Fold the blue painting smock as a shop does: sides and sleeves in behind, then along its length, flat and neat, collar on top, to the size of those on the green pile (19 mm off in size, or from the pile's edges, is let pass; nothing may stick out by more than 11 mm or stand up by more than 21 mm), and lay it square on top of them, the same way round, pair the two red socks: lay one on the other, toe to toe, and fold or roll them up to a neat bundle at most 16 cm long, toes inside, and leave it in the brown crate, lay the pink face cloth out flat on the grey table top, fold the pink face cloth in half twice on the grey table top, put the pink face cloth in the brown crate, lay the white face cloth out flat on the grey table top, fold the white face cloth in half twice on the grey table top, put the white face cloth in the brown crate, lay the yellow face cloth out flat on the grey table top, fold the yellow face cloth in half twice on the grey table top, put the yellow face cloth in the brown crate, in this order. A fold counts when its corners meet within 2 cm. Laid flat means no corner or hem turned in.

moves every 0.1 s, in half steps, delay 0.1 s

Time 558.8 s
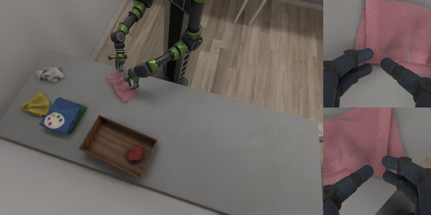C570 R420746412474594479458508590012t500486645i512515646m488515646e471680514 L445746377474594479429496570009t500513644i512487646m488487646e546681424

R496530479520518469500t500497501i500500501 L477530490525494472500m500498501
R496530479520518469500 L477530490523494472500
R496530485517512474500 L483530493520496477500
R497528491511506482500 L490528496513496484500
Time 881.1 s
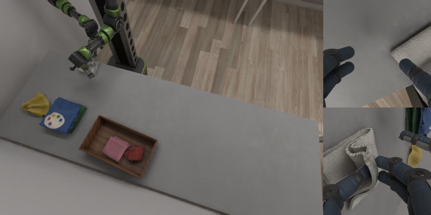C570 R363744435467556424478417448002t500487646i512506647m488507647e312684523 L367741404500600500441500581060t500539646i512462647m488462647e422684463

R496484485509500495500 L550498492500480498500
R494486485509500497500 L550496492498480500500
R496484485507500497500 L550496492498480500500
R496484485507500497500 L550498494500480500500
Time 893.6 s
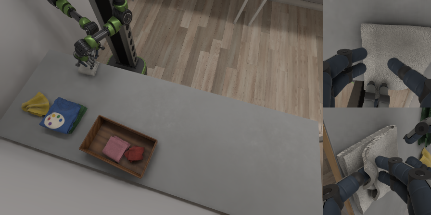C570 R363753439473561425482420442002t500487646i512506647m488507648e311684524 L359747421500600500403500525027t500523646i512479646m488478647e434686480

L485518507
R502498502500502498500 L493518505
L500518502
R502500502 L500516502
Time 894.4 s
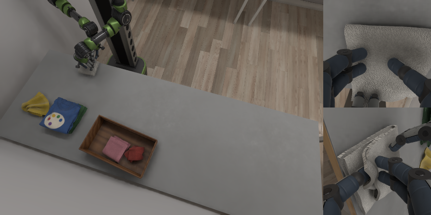C570 R364753439473562426479421442002t500487646i512506647m488507648e311684524 L356753422500600500403500525027t500523646i512479646m488478647e433686479

L502516500
R500500502 L502516500
L502512502
Li500499500
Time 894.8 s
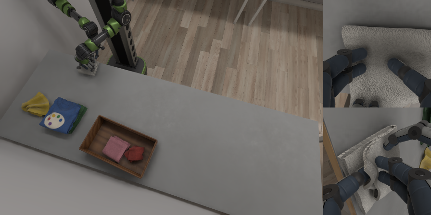C570 R364753439473562426479421442002t500487646i512506647m488507648e311684524 L356756422500600500403500525027t500523646i512479646m488478647e433686479

Lm500499500
hold
Li500499501
Ri500489495m500490495 Lt500501500
R500496500t500509496i500495497m500495497
R500494500t500500498i500505499m500504499
R498492498t500494499i500511499m500510499
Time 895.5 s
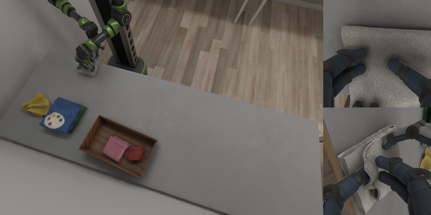C570 R363753439473562426479421442002t500487646i512506647m488507647e311684524 L356757422500600500403500525027t500523645i512478647m488478646e432686479

R498492498t500493499i500512499m500511499 Lm500499501
Rt500493500i500510500m500510500 Li500498501
Rt500497500i500505500m500504500
Ri500501500
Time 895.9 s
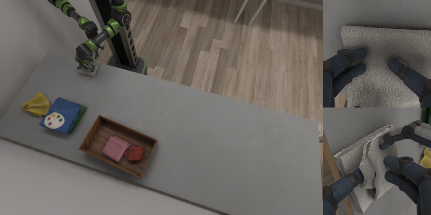C570 R363752439473562426479421442020t500480645i512518646m488518646e311684525 L356757422500600500403500525027t500523645i512478647m488478647e432686479

Rt500501500
hold
hold
Lt500502500i500498500
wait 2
R494500499
R488500500 Lt500501501
R484500499
R484498501
R484498501
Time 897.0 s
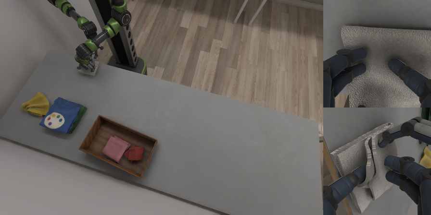C570 R361752438474562426479421442020t500481645i512518646m488518646e310683526 L356757422500600500403500525028t500523645i512478646m488478647e432686479

R482500501 Li500498501
R482500501
R483500503 Lm500498500
R483500505
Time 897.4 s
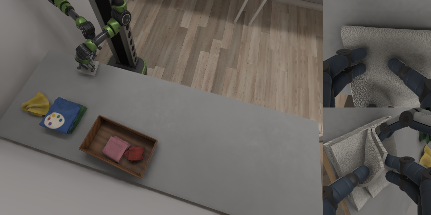C570 R358752438473562426479421442020t500481645i512518646m488518646e309683528 L356757422500600500403500525028t500523646i512478646m488478647e432686479

R483500507
R481500507
R483498507
R483498507
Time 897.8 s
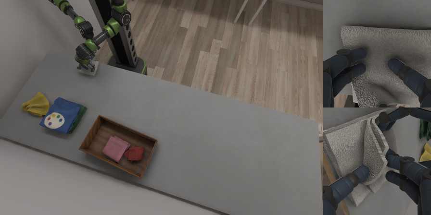C570 R355752439474562426479421442020t500481645i512518646m488518646e308682530 L356757422500600500403500525028t500523646i512478647m488478646e432686479

R483500507
R481500507
R483500507
Lm500499501
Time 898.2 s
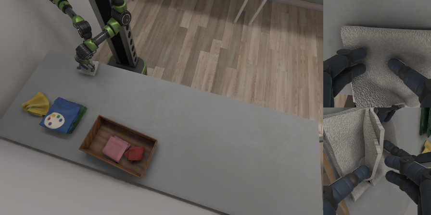C570 R351752440474562426479421442020t500481645i512518646m488518646e306681534 L356757422500600500403500525028t500523646i512478647m488478646e432686479

hold
hold
Lt500502500
hold
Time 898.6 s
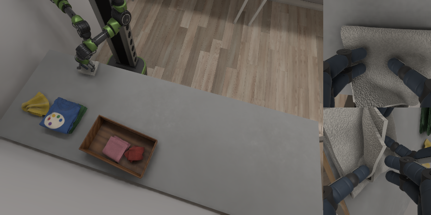C570 R350752441473562426479421442020t500481645i512518646m488518646e306681534 L356757422500600500403500525028t500523646i512478647m488478647e432686479

Rt500500501
R498498500
R494498497 Lm500498501
R493498495
R493498495t500500499
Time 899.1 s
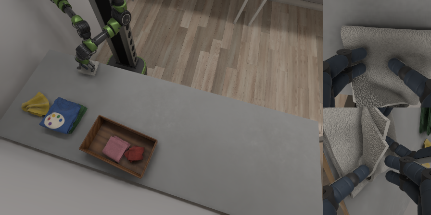C570 R349752440473562426479421442020t500481646i512518646m488518646e306681535 L356757422500600500403500525028t500523645i512478647m488478647e432686479

R493498495
R493498495 Lt500501501
hold
R498498500
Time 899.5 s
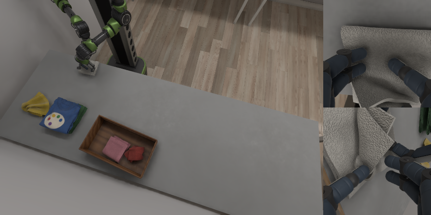C570 R348751439474562426479421442020t500481645i512518646m488518646e307681535 L356757422500600500403500525028t500523645i512478647m488478647e432686479

R500498500
Lm500498500
Li500498501
Rt500501500i500499500m500499500 Lt500501500
R502502502t500504500i500495500m500496500
R501504504
R501504504t500504500i500495500m500496500
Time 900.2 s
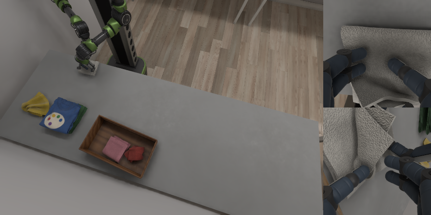C570 R348751439473562426479421442016t500483645i512516647m488517646e307681535 L356757422500600500403500525028t500523646i512478647m488478646e432686479

R501504504t500504500i500495500m500495500
R503504505t500504500i500495500
R503504505t500504500i500495500m500495500
Rt500504500i500495500m500495500
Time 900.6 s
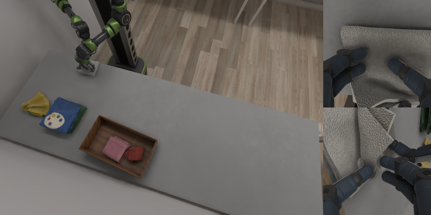C570 R348752440473562426479421442008t500487645i512511647m488512646e307681535 L356757422500600500403500525028t500523646i512478647m488478646e432686479

Rt500504500i500495500m500495500 Lm500499501
Rt500504500i500495500m500495500 Li500498500
Rt500504500i500495500m500495500
Rt500504500i500494500m500495500
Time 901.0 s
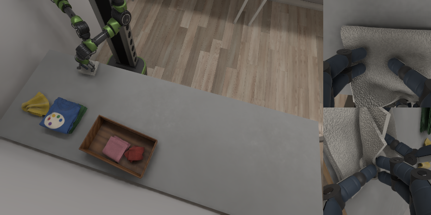C570 R348752440473562426479421442000t500491645i512506647m488507647e307681535 L356757422500600500403500525028t500523646i512478647m488478647e432686479

Rt500505500m500495500
Rt500505500m500495500 Lt500501500
Rm500498499 Lm500499500
Rt500506497i500493497m500495498
Rt500510495i500490495m500491496 Li500498501
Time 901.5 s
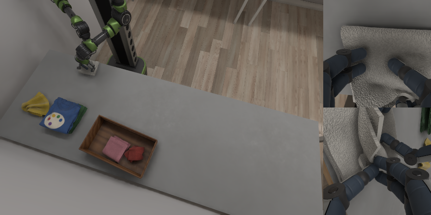C570 R348752440473562426479421442000t500495646i512503648m488503647e307681535 L356757422500600500403500525028t500523645i512478646m488478647e432686479

Rt500513493i500488494m500489495
Rt500512494
R500496502498500502500
R500492502496500501500
R498488502493500503500
R498484500491500503500
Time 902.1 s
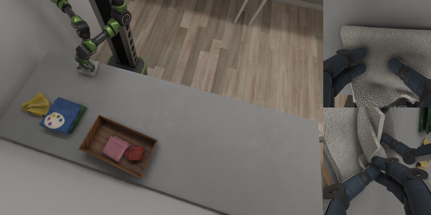C570 R348752440473560425480420443000t500496645i512502647m488502647e306681535 L356757422500600500403500525028t500523645i512478647m488478647e432686479

R498484500491500503500
R498484502493500503500
R498484502493500503500
R498484500493500503500
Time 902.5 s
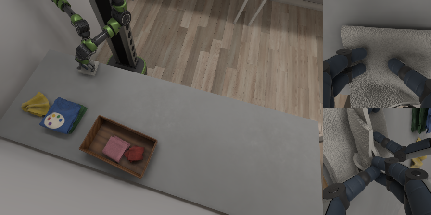C570 R347749440472556422481417447000t500496645i512502647m488502647e304680536 L356757422500600500403500525028t500523645i512478647m488478647e432686479

R498484498491500503500
R498484498491500503500
R498486498493500503500
R498486498493500503500t500499501i500502500m500502500
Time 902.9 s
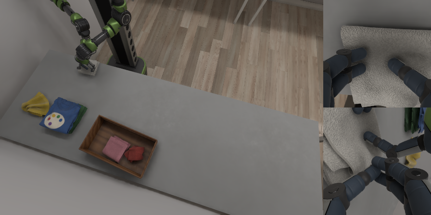C570 R347746440471552420482415451000t500496645i512502647m488502647e303679536 L356757423500600500403500525028t500523645i512478647m488478647e432686479

R498488498t500499501
Rt500499500
hold
Ri500500499
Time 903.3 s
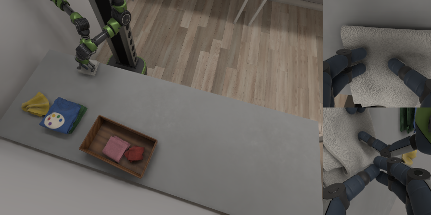C570 R347744439471550419483413453000t500495646i512504647m488504647e302679536 L356757423500600500403500525028t500523645i512478647m488478647e432686479

hold
Rt500501499i500499499
Rm500499499 Li500499501
Rt500502499
Ri500498499m500498499
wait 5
Li500498500
hold
hold
hold
hold
Lt500500501
hold
hold
hold
Lt500501500m500500501
hold
hold
hold
Lt500501500
hold
Lm500499500
hold
Lt500501500
hold
hold
Lt500501500
hold
Li500498501m500499500
R500498502501508492500t500498500i500502500m500502500 L502502500502500502500
R497496506505520483500t500490500i500510500m500510500 L502502500501500506500
R497494508506528477500t500484501i500514500m500514500 L504500501502500511500i500499501
